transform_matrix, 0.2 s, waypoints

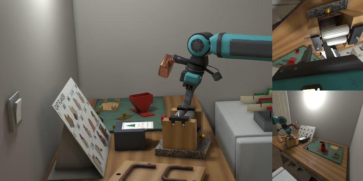R 457 -198 155, 25 -7 -97, 28 96 0, 38. Base. Camera 557 1390 616, 5 -97 -25, -100 -4 -5
matrix: -0.928 0.275 0.249 0.457 0.267 0.961 -0.068 -0.198 -0.258 0.004 -0.966 0.155; gripper: 0.038
base: 0.000 0.000 0.000

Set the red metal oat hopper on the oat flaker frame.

matrix: -0.928 0.283 0.244 0.467 0.273 0.959 -0.074 -0.208 -0.255 -0.002 -0.967 0.195
base: 0.000 -0.001 0.000
